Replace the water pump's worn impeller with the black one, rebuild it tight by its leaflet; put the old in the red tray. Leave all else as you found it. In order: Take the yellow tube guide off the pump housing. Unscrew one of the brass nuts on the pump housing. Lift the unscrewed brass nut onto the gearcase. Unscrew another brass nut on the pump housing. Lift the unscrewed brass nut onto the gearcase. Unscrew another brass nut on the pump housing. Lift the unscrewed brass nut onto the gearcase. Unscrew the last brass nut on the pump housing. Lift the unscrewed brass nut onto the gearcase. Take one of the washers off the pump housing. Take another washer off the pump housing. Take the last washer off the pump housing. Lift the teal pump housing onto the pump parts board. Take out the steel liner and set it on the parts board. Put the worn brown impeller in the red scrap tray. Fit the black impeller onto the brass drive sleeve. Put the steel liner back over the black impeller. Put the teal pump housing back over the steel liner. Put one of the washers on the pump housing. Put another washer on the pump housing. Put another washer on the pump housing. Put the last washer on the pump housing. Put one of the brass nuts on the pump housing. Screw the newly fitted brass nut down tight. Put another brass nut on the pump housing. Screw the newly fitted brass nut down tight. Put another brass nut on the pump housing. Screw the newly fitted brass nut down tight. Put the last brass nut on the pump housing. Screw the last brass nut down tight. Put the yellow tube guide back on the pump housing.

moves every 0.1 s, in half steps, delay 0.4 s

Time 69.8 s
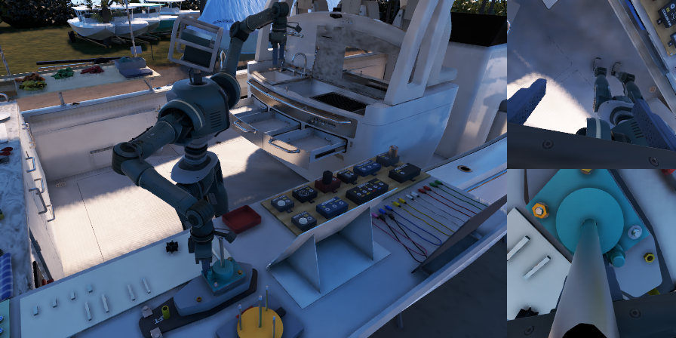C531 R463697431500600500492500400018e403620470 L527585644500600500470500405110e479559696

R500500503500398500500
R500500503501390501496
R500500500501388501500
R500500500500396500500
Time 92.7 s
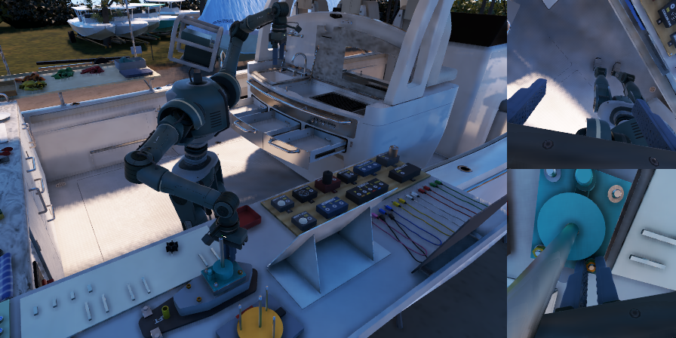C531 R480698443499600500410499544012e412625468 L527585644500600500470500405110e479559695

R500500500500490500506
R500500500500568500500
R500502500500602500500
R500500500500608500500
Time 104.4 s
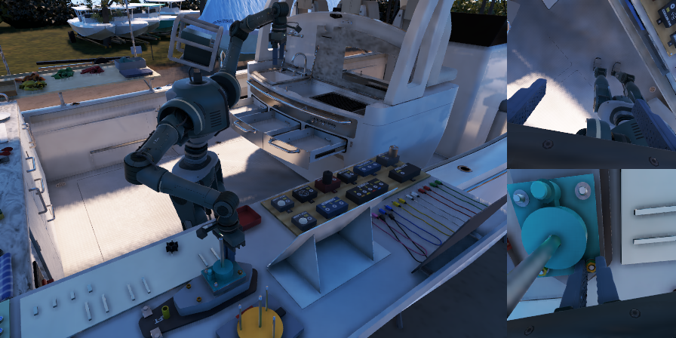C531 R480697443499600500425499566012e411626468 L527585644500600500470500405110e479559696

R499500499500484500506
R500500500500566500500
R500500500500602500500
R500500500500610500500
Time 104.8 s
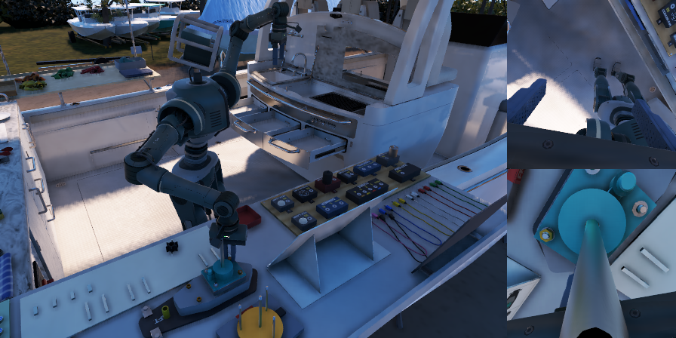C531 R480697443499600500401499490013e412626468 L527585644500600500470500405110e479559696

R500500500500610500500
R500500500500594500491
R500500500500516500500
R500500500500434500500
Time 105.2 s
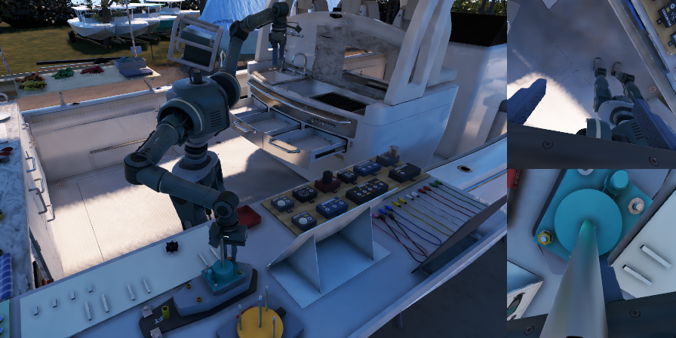C531 R480697443499600500407499535018e411626468 L527585644500600500470500405110e479559696

R500500500500398500500
R500500500500390500496
R500500500500390500500
R499500501500406500510
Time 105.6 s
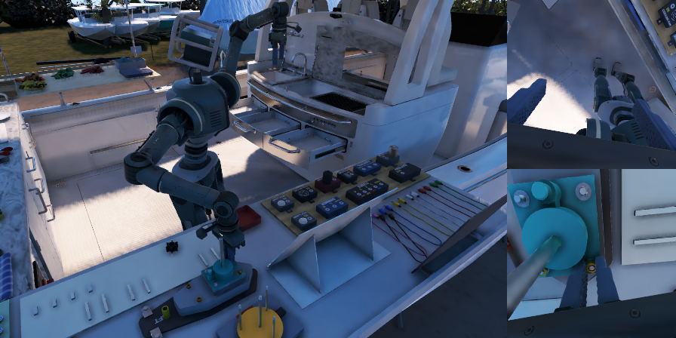C531 R480697443499600500424500565012e411626468 L527585644500600500470500405110e479559696

R499500501500484500506
R499500501500566500500
R500500500500602500500
R500500500500610500500e503494497
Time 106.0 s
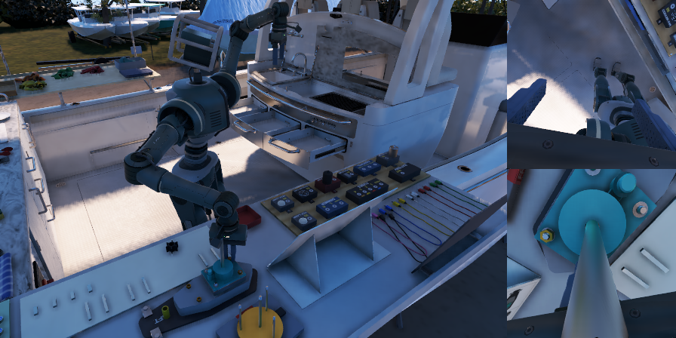C531 R480697442500600500401500490012e411626468 L527585644500600500470500405110e479559696

R500500500500610500500
R501498499500594500491
R500500500500516500500
R500500500500434500500
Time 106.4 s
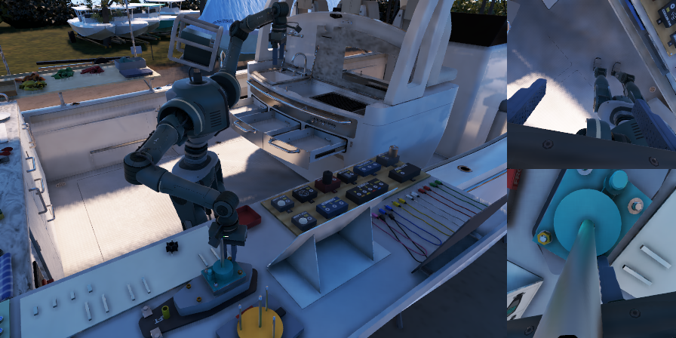C531 R480698443499600500407499536018e411626468 L527585644500600500470500405110e479558696

R500500500500398500500
R500500500500390500496
R500500500500390500500
R500500500500406500510
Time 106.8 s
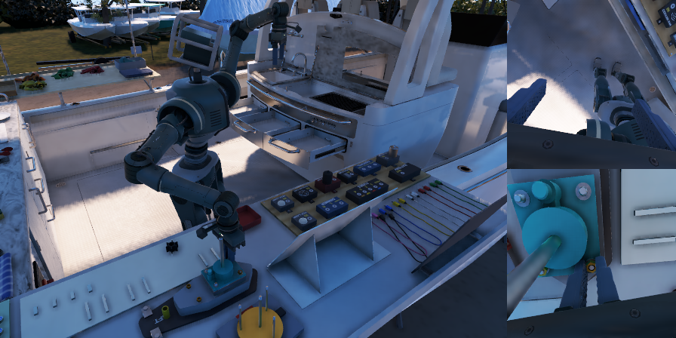C531 R480697443499600500424499565012e412626468 L527585644500600500470500405110e479558696

R499500501500484500506
R500500500500566500500
R500500500500602500500
R500500500500610500500
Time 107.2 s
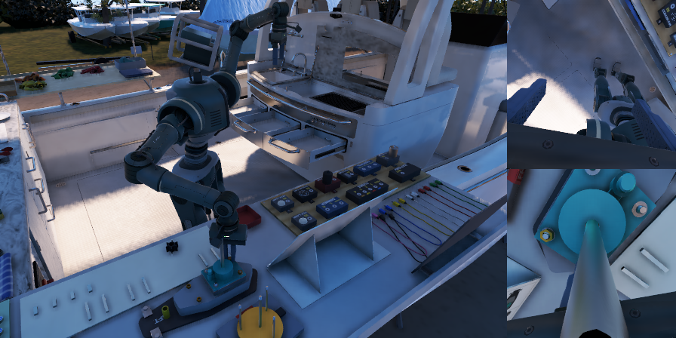C531 R480697442499600500401499490013e412626468 L527585644500600500470500405110e479558696

R500500500500610500500
R500500500500594500491
R500500500500516500500
R500500500500434500500
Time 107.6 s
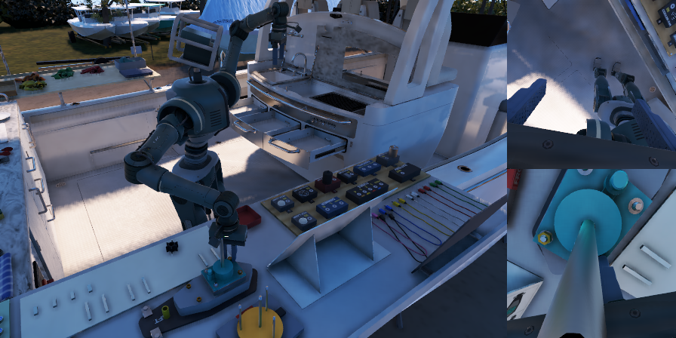C531 R480697443499600500407499536018e412626468 L527585644500600500470500405110e479558696

R500500500500398500500
R500500500500390500496
R500500500500390500500
R500500500500398500500
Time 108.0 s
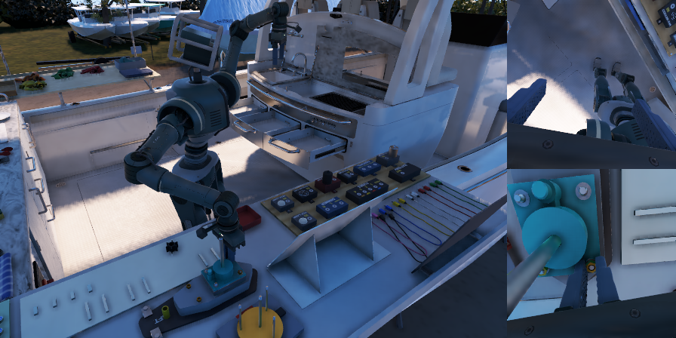C531 R480697443499600500424499565012e412626468 L527585644500600500470500405110e479558696

R499500501500438500500
R499500501500480500500
hold
hold
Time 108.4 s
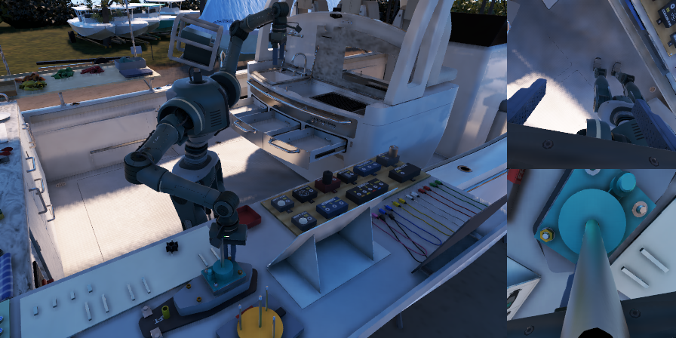C531 R480697443499600500401499489012e412626468 L527585644500600500470500405110e479558696

R497500500500546500510
R497500500500594500506
R499500501500610500500
R501500501500610500500
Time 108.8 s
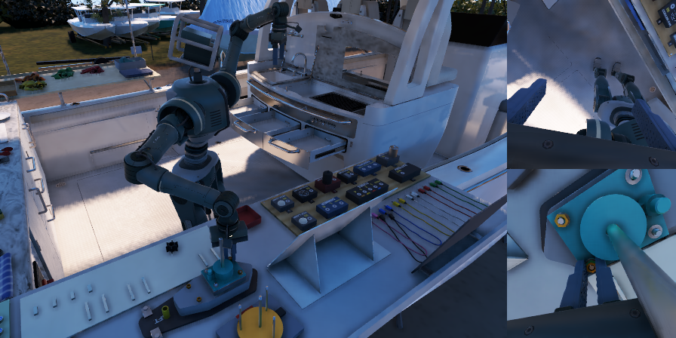C531 R480697443500600500404500471012e411626468 L527585644500600500470500405110e479558696

R503500500501610499500
R500500500501594499491
R499500499500516500500
R499500499499434501500
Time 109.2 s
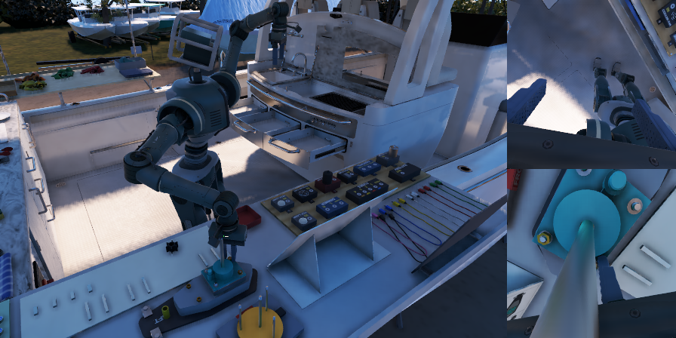C531 R480697443499600499407500536018e411626468 L527585644500600500470500405110e479558696

R499500499500398500500
R499500499500390500496
R499500499499390501500
R499500499499406501510
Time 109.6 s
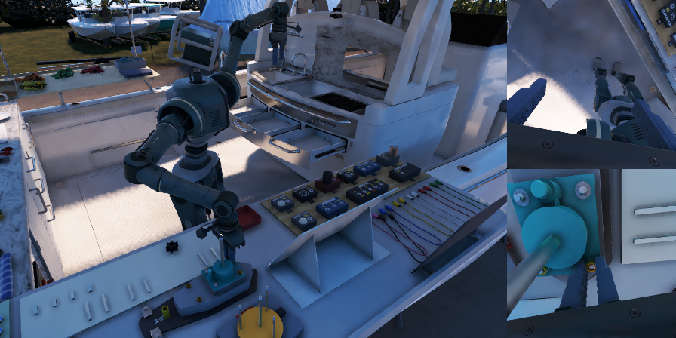C531 R480697443500600500424500566012e411626468 L527585644500600500470500405110e479558696

R499500499500484500506
R500500500500566500500
R500500500500602500500
R501500501500608500500
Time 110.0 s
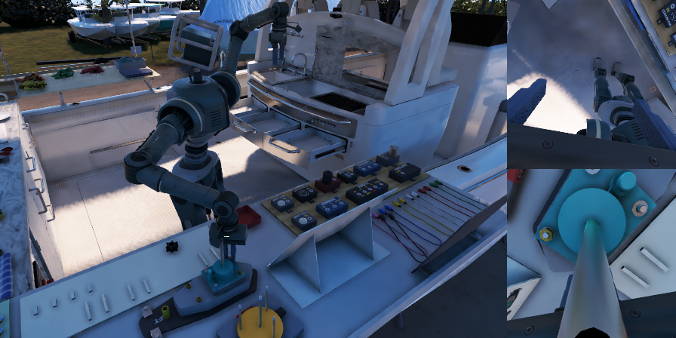C531 R480697443500600500400500490012e411626468 L527585644500600500470500405110e479558696

R500500500500610500500
R499500501500594500491
R500500500500516500500
R500500500500434500500
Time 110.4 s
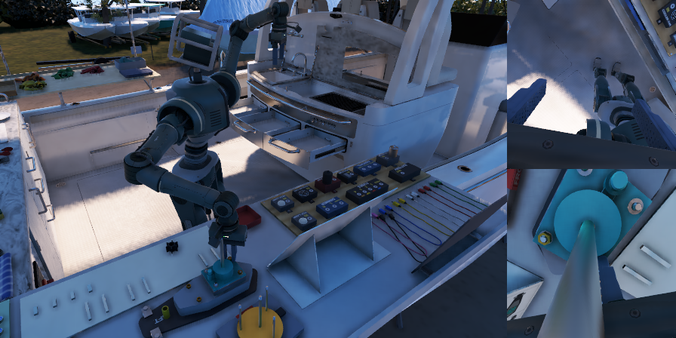C531 R480697442499600500407499536018e411626468 L527585644500600500470500405110e479558696

R500500500500398500500
R500500500500392500496
R500500500500390500500
R499500501500406500510
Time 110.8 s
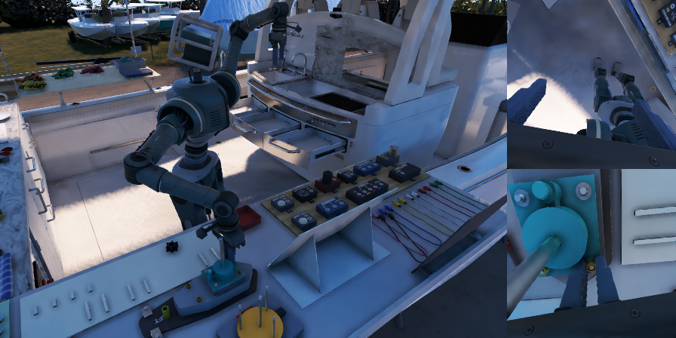C531 R480697443499600500424500565012e411626468 L527585644500600500470500405110e479558696

R499500501500484500506
R500500500500566500500
R501498499500602500500
R500500500500610500500
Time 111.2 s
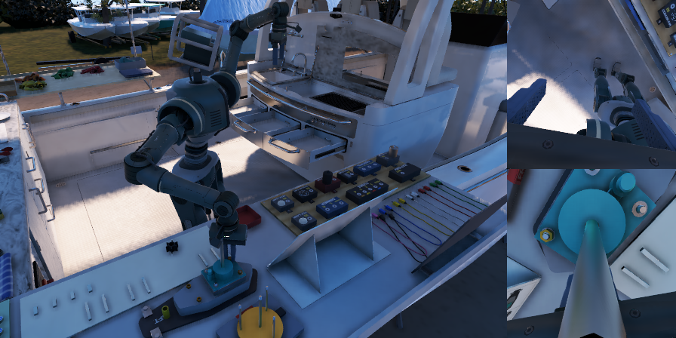C531 R480697442500600500401500490012e411626468 L527585644500600500470500405110e479558696

R500500500500610500500
R500500500500594500491
R500500500500516500500
R500500500500434500500
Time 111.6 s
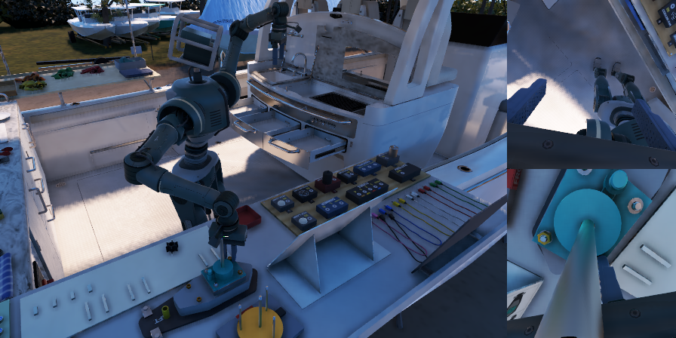C531 R480697443499600500407500536018e411626468 L527585644500600500470500405110e479558696

R500500500500398500500
R500500500500390500496
R500500500500390500500
R499500501500406500510
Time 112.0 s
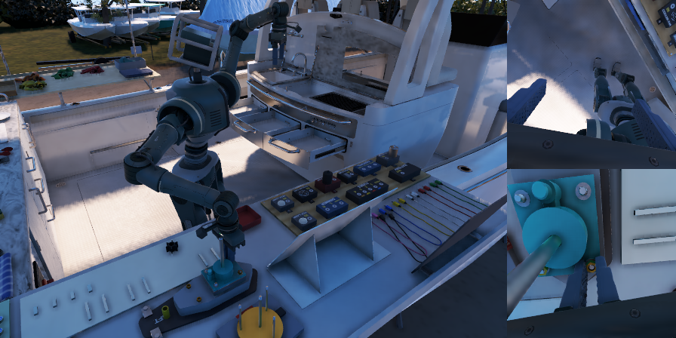C531 R480697443499600500425500566012e411626468 L527585644500600500470500405110e479558696

R499500501500482500506
R499500501500566500500
R500500500500604500500
R501500499500610500500
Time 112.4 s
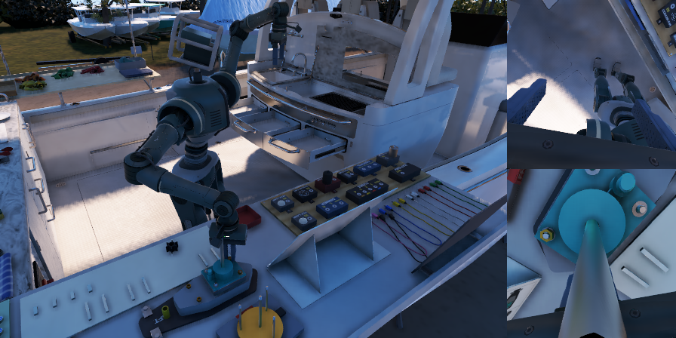C531 R480697443500600500400500490012e411626468 L527585644500600500470500405110e479558696

R501500499500610500500
R500500500500594500491
R500500500500516500500
R500500500500434500500
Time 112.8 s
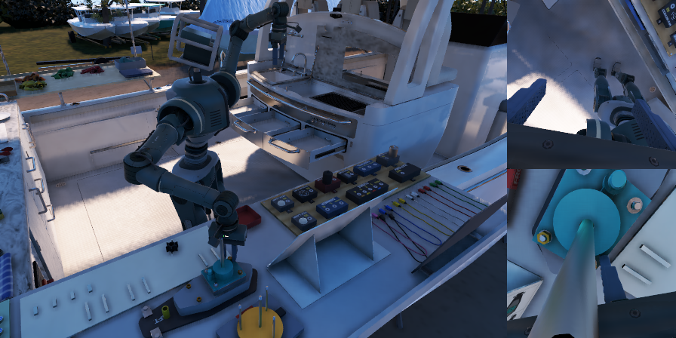C531 R480697443500600500407500536022e411626468 L527585644500600500470500405110e479558696

R500500500500398500500
R500500500500390500496
R500500500500390500500
R499500501500406500510
